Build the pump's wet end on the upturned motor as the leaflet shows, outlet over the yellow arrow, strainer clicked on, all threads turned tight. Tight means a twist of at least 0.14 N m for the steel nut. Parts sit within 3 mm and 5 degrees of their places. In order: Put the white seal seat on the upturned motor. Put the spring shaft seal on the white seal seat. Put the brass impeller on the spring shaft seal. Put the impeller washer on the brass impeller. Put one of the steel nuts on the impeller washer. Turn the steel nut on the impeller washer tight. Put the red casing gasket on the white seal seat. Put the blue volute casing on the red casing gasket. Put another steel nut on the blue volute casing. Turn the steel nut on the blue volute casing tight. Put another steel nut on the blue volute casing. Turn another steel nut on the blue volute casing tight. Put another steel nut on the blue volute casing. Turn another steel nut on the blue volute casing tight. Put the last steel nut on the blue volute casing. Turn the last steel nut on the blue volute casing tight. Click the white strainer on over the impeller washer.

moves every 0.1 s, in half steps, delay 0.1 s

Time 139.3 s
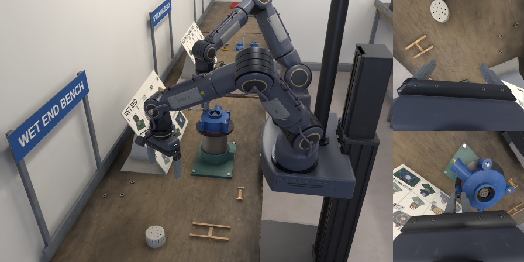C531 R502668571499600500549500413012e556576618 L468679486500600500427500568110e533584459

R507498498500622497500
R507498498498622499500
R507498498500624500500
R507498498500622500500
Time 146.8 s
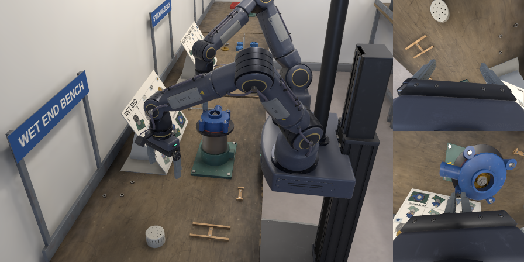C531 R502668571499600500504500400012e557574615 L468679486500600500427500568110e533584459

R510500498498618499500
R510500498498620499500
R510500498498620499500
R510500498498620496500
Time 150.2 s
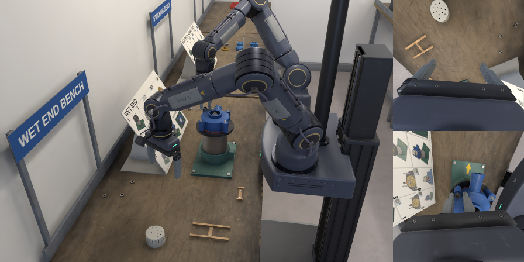C531 R503668571500600500599500513021e553580624 L468679486500600500427500568110e533584459

R502500501499382502500
R503500500500382500500
R503500500500378500500
R502500501500380500500
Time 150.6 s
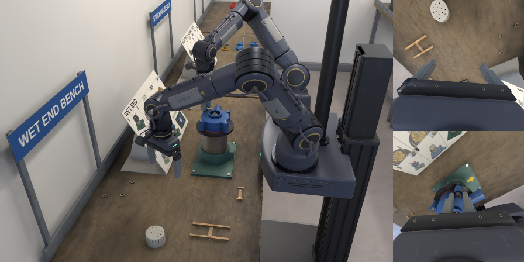C531 R503668571500600500554500584021e549585629 L468679486500600500427500568110e533584459

R503500503500388500488e480532525
R502498501500430500500
R503498500500472500500
hold
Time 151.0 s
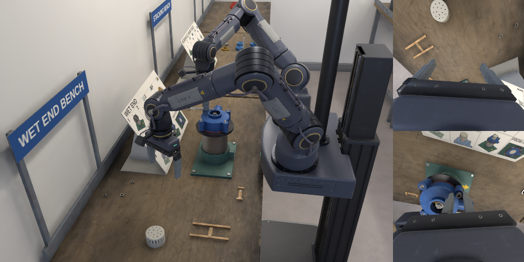C531 R503668571500600500483500599021e546591634 L468679487500600500427500568110e533584459

hold
hold
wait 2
R504500498499548502500
R504500498499596502500
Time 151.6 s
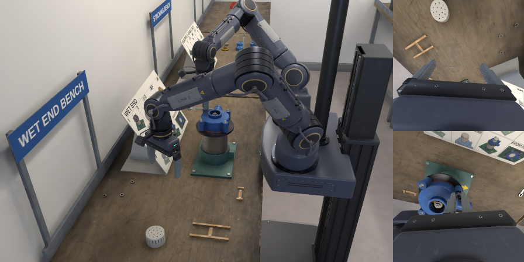C531 R503668571500600500482500598012e546591634 L468679487500600500427500568110e533584459

R504500498500620500500
R503500500500624500500
R503500500500624500500
R504500501500622500500e512480479
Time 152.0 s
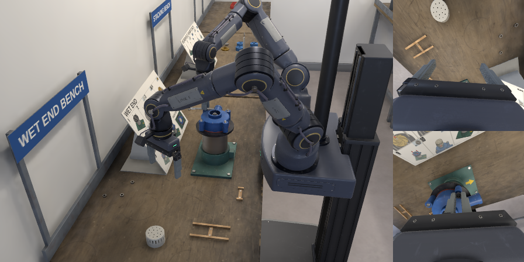C531 R503668571500600500555500584012e550585629 L468679486500600500427500568110e533584459

R504500501498618499500
R504500501498620499500
R506500502500620500500
R506500502501620498500
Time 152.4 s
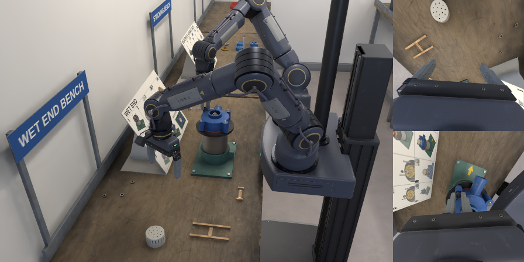C531 R503668571499600500599501511012e553580624 L468679486500600500427500568110e533584459

R507500501500620497500
R507500501500620497500
R509500502498618499500
R509500502498620499500
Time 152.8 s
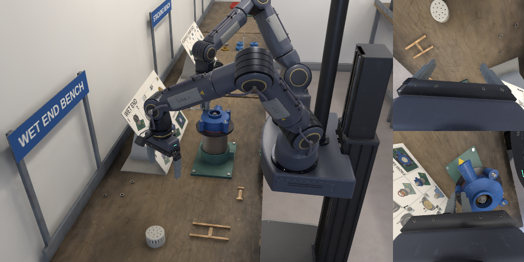C531 R502668571499600500573500431012e555576619 L468679486500600500427500568110e533584459

R510500500500620497500e507492479
R510500500500620497500e504492480
R508500499500620497500e505492478
R510500498500620497500
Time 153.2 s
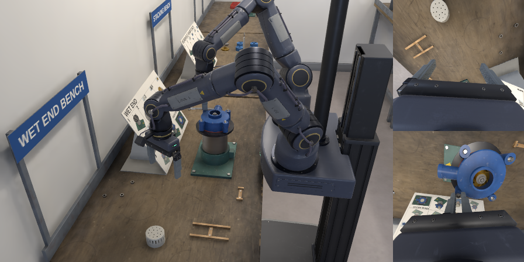C531 R502668571499600500494500400012e558574614 L468679486500600500427500568110e533584459

R510500498500618497500
R510500498498620499500
R508500496498618499500
R508500496498618499500
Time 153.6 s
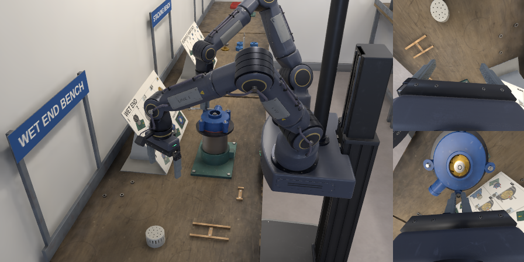C531 R502669571499600501419500441012e560572609 L468679487500600500427500568110e533584459

R508500496498618499500
R507500495498614499509
R507500495498572499500
R507500495498526499500
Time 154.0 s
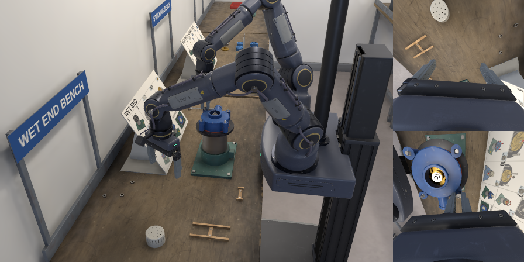C531 R503669571500600501402499522012e562570604 L468679487500600500427500568110e533584459

hold
hold
R500498503499500502500
R502498501
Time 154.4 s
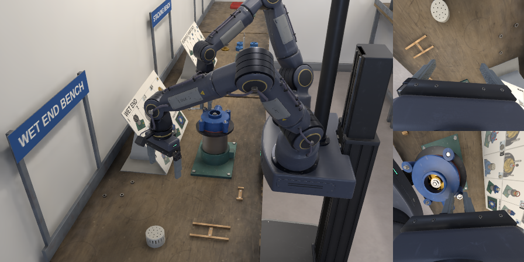C531 R503669571500600500406500533021e562570603 L468679486500600500427500568110e533584459

R503498503500500500500
hold
hold
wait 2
R503500500500452500500
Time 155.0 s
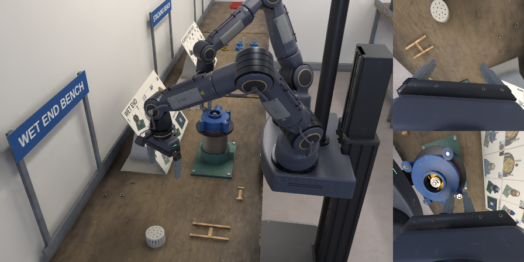C531 R503669571500600500406500533021e562570603 L468679486500600500427500568110e533584459

R503500500500404500500
R502500501500382500500
R502498501500380500500e487510531
R502498501500378500500
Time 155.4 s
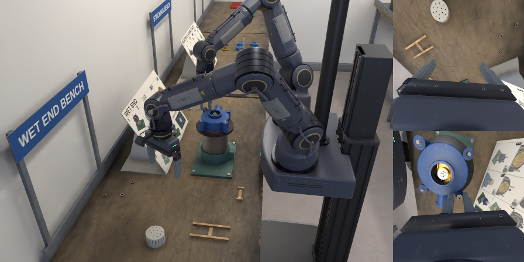C531 R503669571500600500402500479021e561571606 L468679486500600500427500568110e533584459

R502498501500380500500
R503500500500382500500
R502500501500378500500
R503500503500378500500
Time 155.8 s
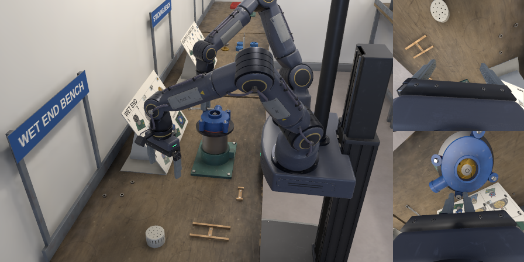C531 R503669571500600500453500412021e559573612 L468679486500600500427500568110e533584459

R502498501500382500500
R503498500500380500500
R502500501500380500500
R502500501500380500500e484518529
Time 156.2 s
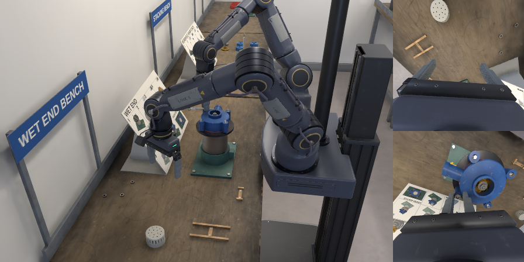C531 R503669571500600500538500407021e557575616 L468679486500600500427500568110e533584459

R503500503500378500500
R503498500500382500500
R503498500500380500500
R503498500500380500500
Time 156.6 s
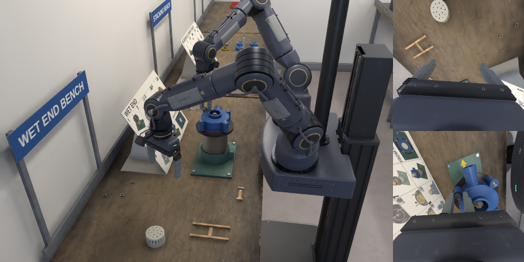C531 R503669571500600500595500469021e554579622 L468679486500600500427500568110e533584459

R502500501500380500500
R502500501500380500500e481526529
R502500501500380500500
R502500501500378500500
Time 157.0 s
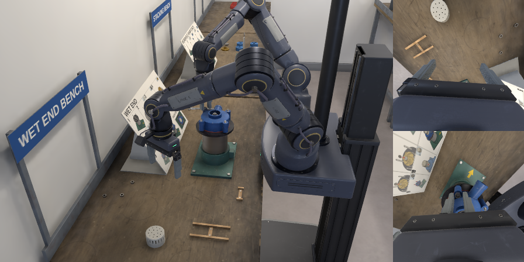C531 R503669571500600500585500553021e551583627 L468679486500600500427500568110e533584459

R503498500499382502500
R503498500499380502500
R503500500500388500488e481532523
R502500501500428500500
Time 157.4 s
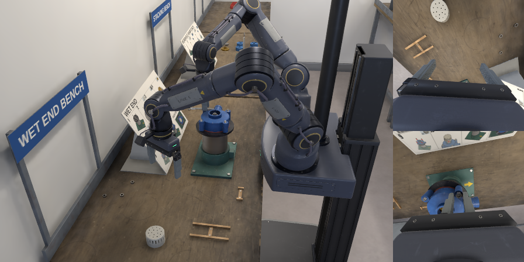C531 R503669571500600500513500599021e548588632 L468679486500600500427500568110e533584459

R502500501500472500500
hold
hold
R504498498
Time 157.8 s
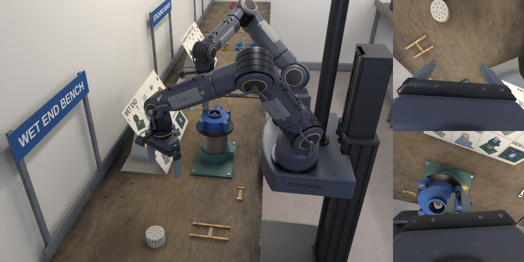C531 R503669571500600500481500598012e546591634 L468679487500600500427500568110e533584459

hold
hold
R504498498500548500500
R504498498500598500500
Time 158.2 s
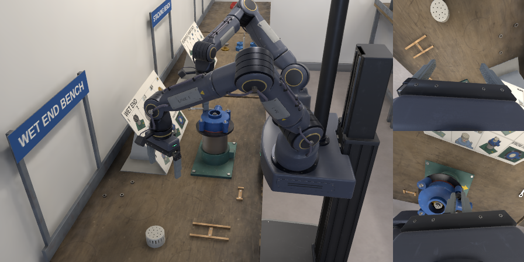C531 R503669571500600500481500598012e546591634 L468679487500600500427500568110e533584459

R504498498500620500500
R504498498500622500500
R503498500500620500500e512478479
R504498501500620500500
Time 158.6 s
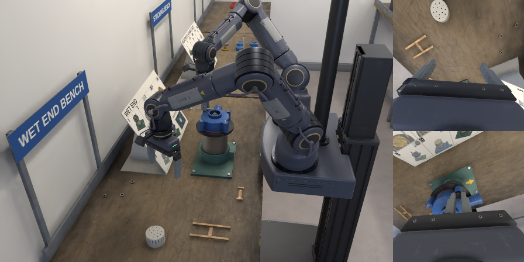C531 R503669571500600500555500583012e550585629 L468679486500600500427500568110e533584459

R504498501500624500500
R504498501500620500500
R506498502500618500500
R506498502500620500500
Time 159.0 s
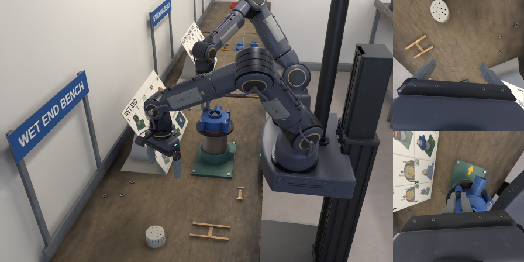C531 R503669571499600500599501511012e553580624 L468679486500600500427500568110e533584459

R507498501500620497500
R507498501500622497500
R507498501498620499500e508488481
R509498502498620499500
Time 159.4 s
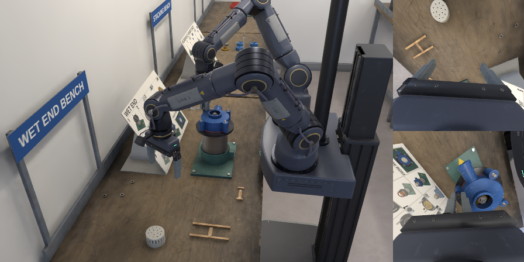C531 R502669571499600500572501431012e555577618 L468679486500600500427500568110e533584459

R510498500500622497500
R510498500500622497500
R508498499500620497500
R510498498498622499500
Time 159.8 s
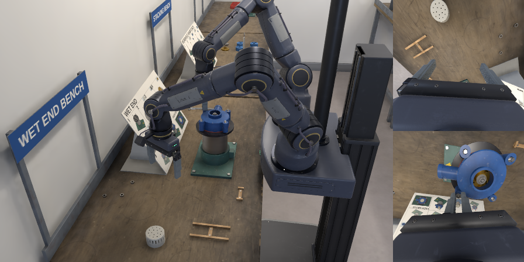C531 R502669571499600500494500400012e558574614 L468679486500600500427500568110e533584459

R510498498498622499500
R510498498498622499500
R508498496498620499500
R508498496498620499500e504496480
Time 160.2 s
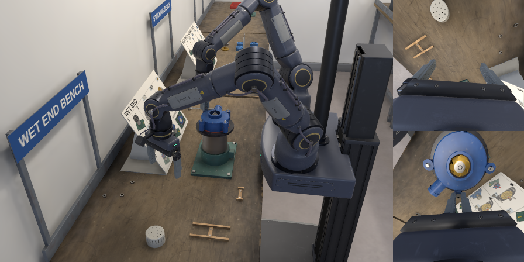C531 R502669571499600500420499440012e560571609 L468679487500600500427500568110e533584459

R508498496498620499500
R508498496498614499510
R507498495498570499509
R505498497498530499500
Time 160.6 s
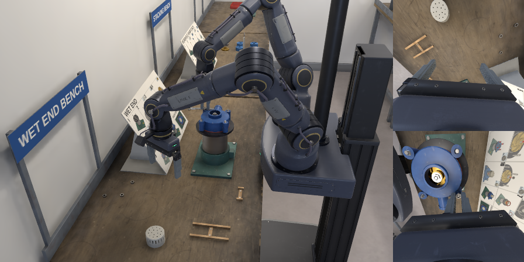C531 R503669571499600501402499521012e562570604 L468679487500600500427500568110e533584459

hold
hold
R502500501
hold
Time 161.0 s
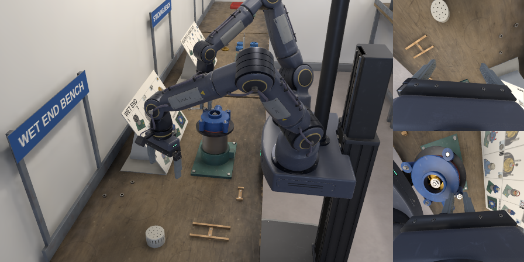C531 R503669571500600500406500534021e562570603 L468679486500600500427500568110e533584459

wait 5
R503500503
hold
hold
hold
R502498501500450500500
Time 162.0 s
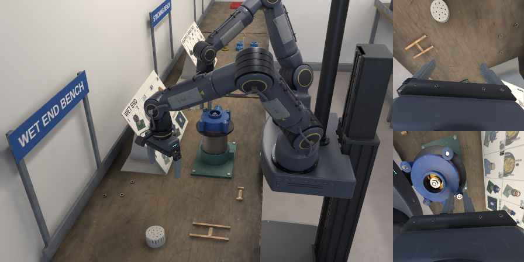C531 R503669571500600500406500533021e562570603 L468679486500600500427500568110e533584459

R502498501500402500500
R502498501500384500500
R504498501500380500500
R503498500500378500500
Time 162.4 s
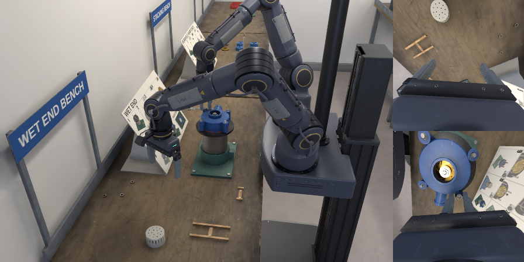C531 R503669571500600501405500469021e561571606 L468679486500600500427500568110e533584459

R503500500498380499500
R502500501498380499500
R502500501500380500500
R502498501500378500500e486514530
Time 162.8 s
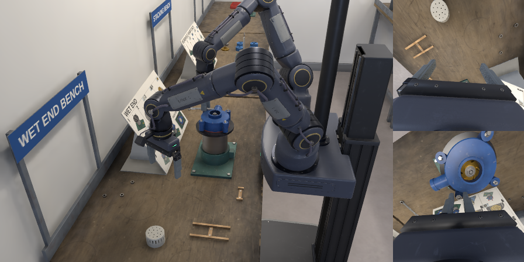C531 R503669571500600500463500407021e559573611 L468679486500600500427500568110e533584459

R502498501500378500500
R502500501500380500500
R503500500500382500500
R504498501500380500500
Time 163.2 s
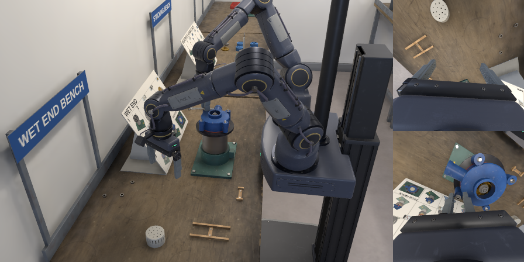C531 R503669571500600500548500412021e556575617 L468679486500600500427500568110e533584459

R503498503500380500500
R502500501500380500500
R503500500500380500500
R503498500500382500500e484522529
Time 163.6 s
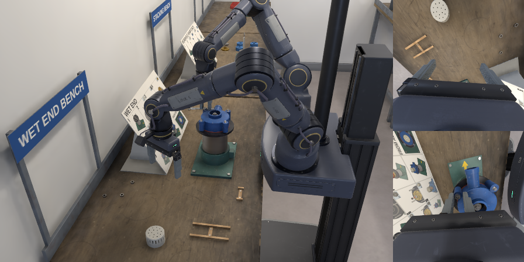C531 R503669571500600500598500480021e554579621 L468679486500600500427500568110e533584459

R503498500500380500500
R502500501500382500500
R502500501499380502500
R502500501500378500500
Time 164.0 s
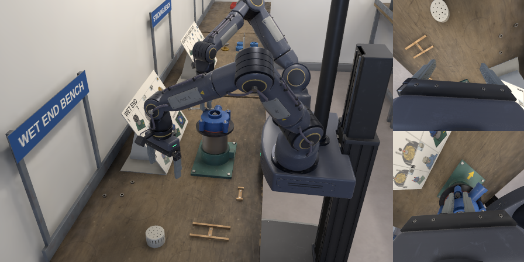C531 R503669571500600500579500562021e551583627 L468679486500600500427500568110e533584459

R503498500500378500500
R503498500500382500500e480532528
R502500501500388500488
R502500501500430500500
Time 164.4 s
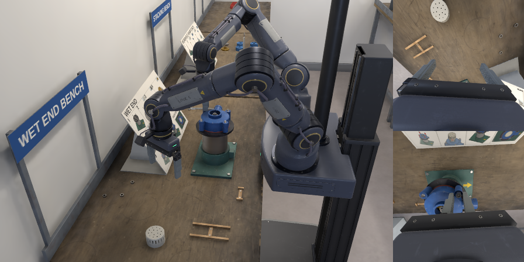C531 R503669571500600500503500600021e547589632 L468679486500600500427500568110e533584459

R502498501500472500500
hold
R503500500
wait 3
R503500500500548500500
